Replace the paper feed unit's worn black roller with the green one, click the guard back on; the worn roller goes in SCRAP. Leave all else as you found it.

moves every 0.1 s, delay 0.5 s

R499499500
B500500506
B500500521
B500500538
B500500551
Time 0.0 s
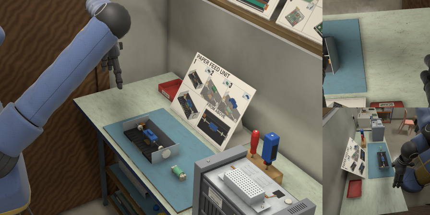C532 R443747718500600500460500592152t500408677i515590678m485590678e457640609

B500500555
B500500550
B500500537
B500500518
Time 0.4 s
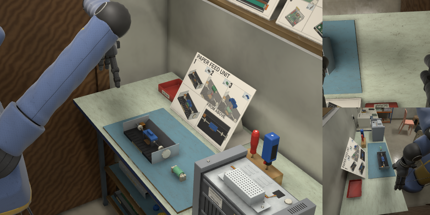C532 R438746723500600500456500590152t500408677i515590678m485590678e457640613

hold
hold
hold
hold
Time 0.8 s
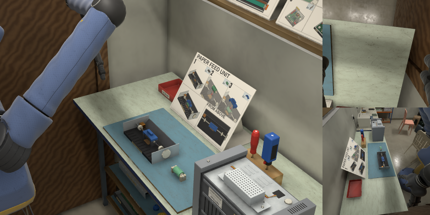C532 R417747738500600500443500582152t500408677i515590678m485590678e452640632

R503500495500497500500t500503500i500497500m500497500
R508501489500494500500t500512500i500489500m500489500
R515502481500490500500i500488500m500488500
R520504475500487500500t500510499i500489499m500489499
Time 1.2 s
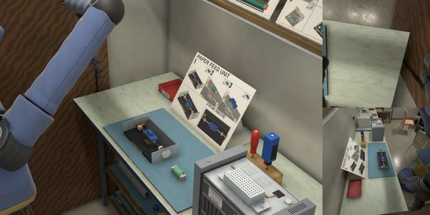C532 R415746740500600500442500581152t500408677i515590678m485590678e450640636

R524505470500484500500t500508499i500490499m500490499e520495473
R526505468500482500500t500507500i500489500m500489500e519494470
R527505467500481500500t500506500i500488500m500488500e519495468
R527505467500482500500t500506500i500487500m500487500e519497469
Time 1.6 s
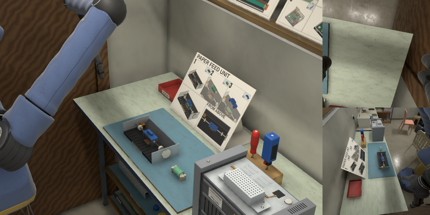C532 R417747737500600500437500578145t500416677i515583679m485583679e452640634

R527506467499482500500t500507500i500488500m500488500e518497469
R527506467499481500500t500508500i500488500m500488500e516497469
R527506467499481500500t500508500i500488500m500488500e515498469
R527505467500482500500t500509500i500488500m500488500e514498468
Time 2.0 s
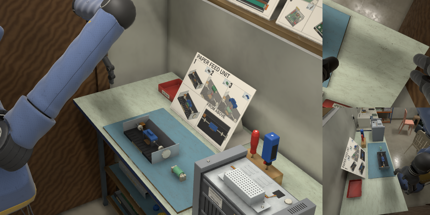C532 R428750724500600501420500560121t500426677i515570678m485570678e461637622

R527505467500482499500t500509500i500488500m500488500
R527505467500481499500t500510500i500488500m500488500
R527506467499481500500t500510500i500488500m500488500
R527506467499482500500t500510500i500488500m500488500e510499469
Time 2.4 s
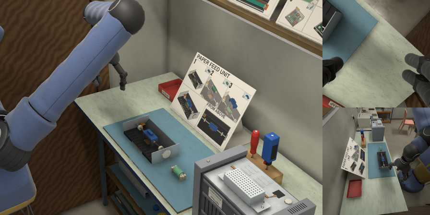C532 R441753710500600500406500535098t500434677i515555678m485555678e468635608

R527506467500482500500t500512500i500495500m500495500e508498469
R527506467500482499500t500512500i500495500m500495500
R527507467500482499500t500512500
R527507467499482500500t500503500i500499500m500499500
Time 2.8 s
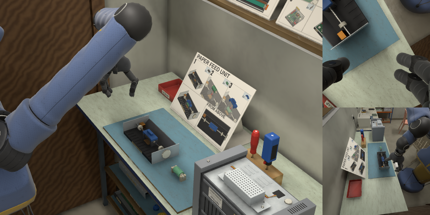C532 R453756696500600501400500508073t500445677i515541678m485541678e474634593

R528508466499483500500t500506499i500493499m500493499e507502469
R529509466500485499500t500504500i500499500m500499500
R524508470500488499500t500506499i500496499m500496499e513512471
R517506477499492500500t500513497i500492498m500492498e517519477
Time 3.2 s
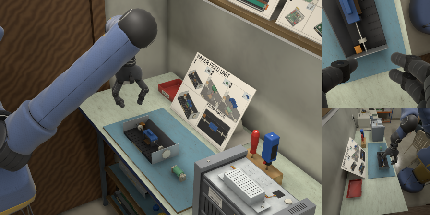C532 R466759681500600501402500480051t500459677i515533678m485533678e478634579

R512504485499494500500t500502500i500502500m500502500e512515485
R508503490500496499500i500504501
R504501494500497499500
R502500496m500503501
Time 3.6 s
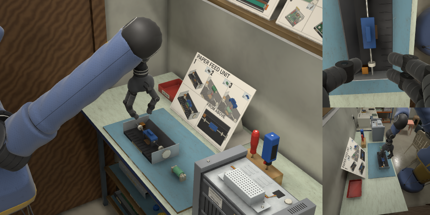C532 R479763667500600501410500457040t500466676i515529678m485529678e482635565

R502499497499499500500
R501499498
hold
hold
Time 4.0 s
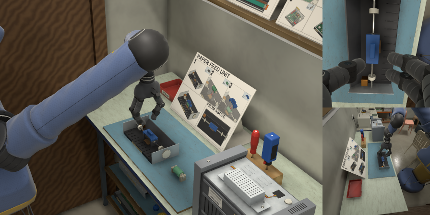C532 R484765661500600501413500450037t500470676i515529678m485529677e487640557

hold
hold
hold
R498498501
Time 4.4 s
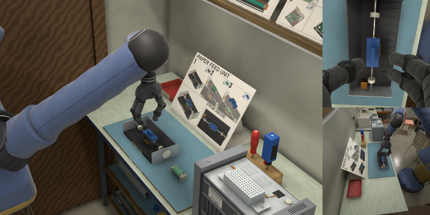C532 R485765659500600500414500449040t500469676i515530678m485531678e487640556

R497497501
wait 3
R501507501t500504500i500495500m500495500
R502515503
R503523503t500504500i500495500m500495500
R503525503500499499500t500501500i500499500m500499500e520529504
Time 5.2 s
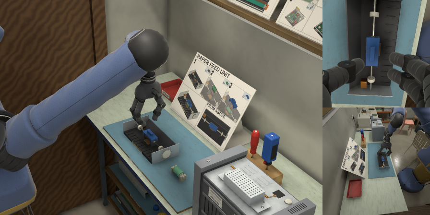C532 R484765660500600500414500449040t500469676i515530678m485531678e487640556

R501523502t500505499i500496499m500496499e520530502
R500519501t500502500i500498500m500498500e512519503
R498512500t500504499i500496499m500496499
R498506500t500499500i500501500m500501500
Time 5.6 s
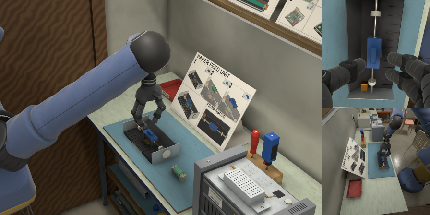C532 R485769660500600500414500449032t500472676i515527678m485527678e488642557

R499502500t500504499i500497499m500497499
Rt500499501i500501501m500501501
hold
Rt500502501i500497501m500497501
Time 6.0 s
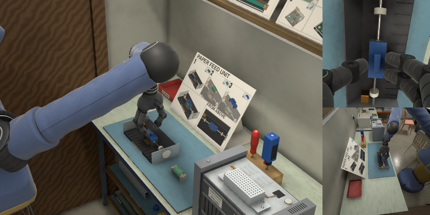C532 R487779661500600500415500448026t500475676i515524678m485524678e494651560

Rt500504500i500495500m500495500
Rt500505500m500494500
Rt500505500i500495500m500494500
Rt500504500i500495500m500495500
Rt500504500i500499500m500499500
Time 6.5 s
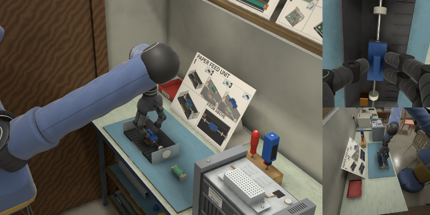C532 R487781661500600500415500448025t500476676i515523678m485524678e495652560

Rt500504500i500500499
R499499501t500501500i500498499m500497499
Rt500509496i500490497m500490496
Rt500518491i500482494m500482493
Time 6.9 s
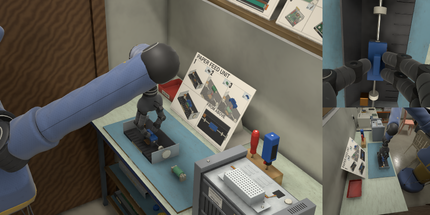C532 R487781661500600500415500448016t500480676i515519678m485518678e495652560

Rt500525487i500477491m500477490
Rm500477490
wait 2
R499475501
R499455501
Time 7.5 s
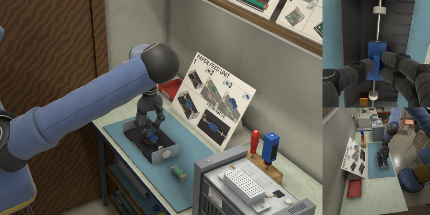C532 R486781661500600500415500448010t500485676i515518678m485517679e495652560

R498463500e490483489
R498486499
hold
hold
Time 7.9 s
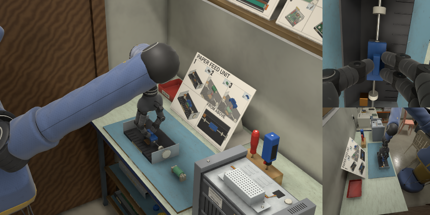C532 R486780661500600499415499448009t500486676i515518679m485517679e495652561

hold
hold
R498497500
hold
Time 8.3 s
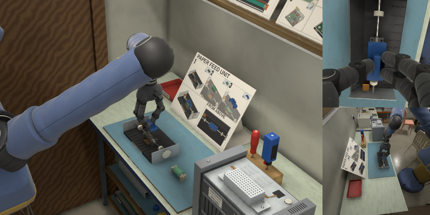C532 R486768661501600500415500448009t500486675i515518679m485518679e491646557

hold
hold
R507499494500500501500
R517499487
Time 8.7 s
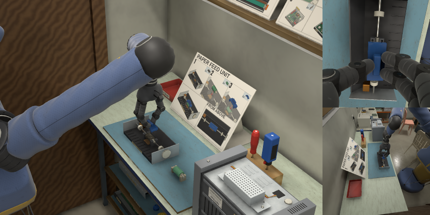C532 R486768661500600500415500448009t500486675i515518679m485518679e491646557

R529499479499500501500
R538499473499500501500e503505478
R543499470498500502500e502505477
R544499468e502506479
R545499468498500501500e503507482
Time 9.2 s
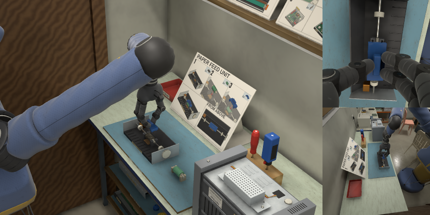C532 R488768660500600500415500448009t500486675i515518679m485518679e491646556

R545498469498500501500e503506486
R543501471498500501500e503506490
R538505473498500501500e503507494
R527517481
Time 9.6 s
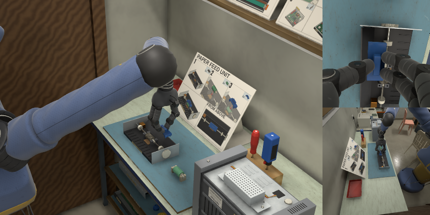C532 R503768649497600498415497448009t500486675i515518679m485518679e492649546

R515529489
R506535495499500499500e517531499
R501533498e517533498
R499524500
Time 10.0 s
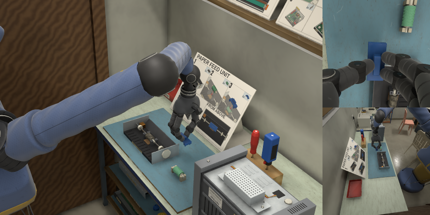C532 R523769636494600496415493448009t500486675i515518679m485518679e493651539

R498513501t500522488i500478490
R497507501t500515493i500484493m500483493
R498504500t500502498i500495497m500495497
Rt500492501i500503499m500503499
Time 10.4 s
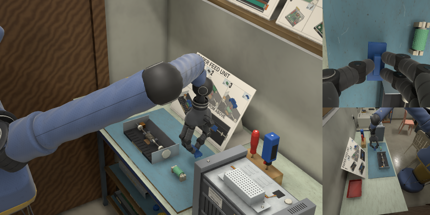C532 R532780630493600495415491448009t500486675i515518679m485518679e497659538

Rt500491501i500504499m500504499
Rt500490502i500505500m500505500
Rt500495501
Rt500499500m500501500
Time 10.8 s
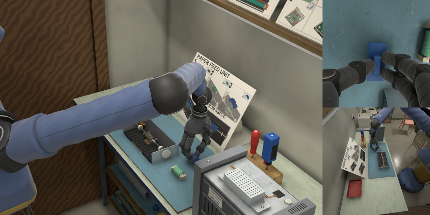C532 R531788630493600495415492448009t500486675i515518679m485518679e500665538

Rt500501500
hold
hold
R499499501
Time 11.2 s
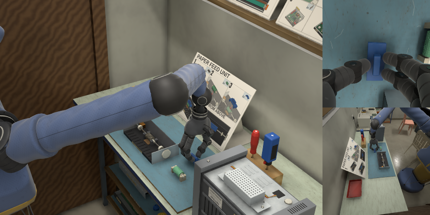C532 R532789630494600495415492448021t500478676i515521678m485521678e500665537

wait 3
R499490500t500491500i500509500m500509500
R499480501
R495470503
R489466507i500503500
R479471514500500499500e494486505
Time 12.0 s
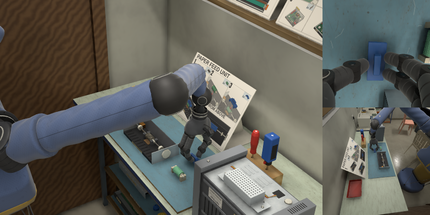C532 R532789630494600495415492448023t500477677i515522678m485522678e501665538

R468480522501500499500e495489508
R460490527501500499500e498493512
R455496531501500498500e500497516
R453498532502500498500e501498519
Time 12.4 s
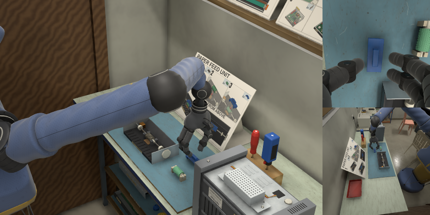C532 R531780631494600495415492448039t500468677i515530678m485530678e499662537

R452499532502500499500e501499520
R453498531502500499500e500498522
R456500530502500499500e500499523
R464503525502500499500e501501521
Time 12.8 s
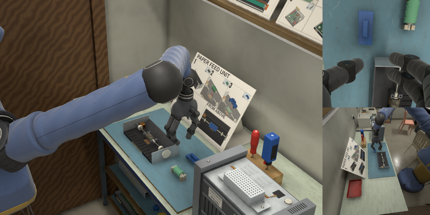C532 R517773640496600496415495448040t500468677i515530678m485531678e496656540

R473506518
R483508511501500500500
R490508506
R495507502
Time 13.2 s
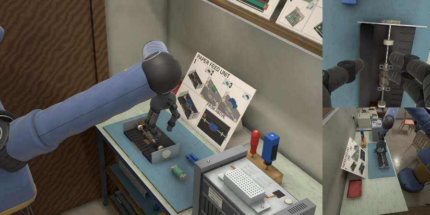C532 R497773654499600499415499448040t500468677i515530678m485531678e496654549

R497505501
R499503500
R499502500
hold
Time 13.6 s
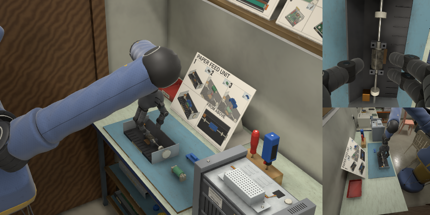C532 R487776661501600500414500448040t500468677i515530678m485531678e496654557

hold
hold
R499506501t500502500i500499500m500498500
R499514501t500505499i500496499m500496499
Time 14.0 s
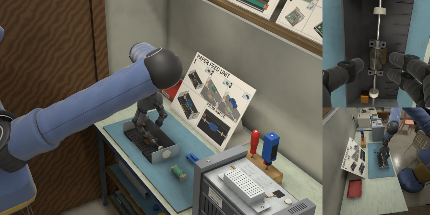C532 R487779661500600500415500448040t500468677i515530678m485531678e497656558

R499517500t500502500i500499500m500499500
R498516500t500504499i500496499m500497499
R498511500t500504500i500496500m500496500e503506502
R498506500
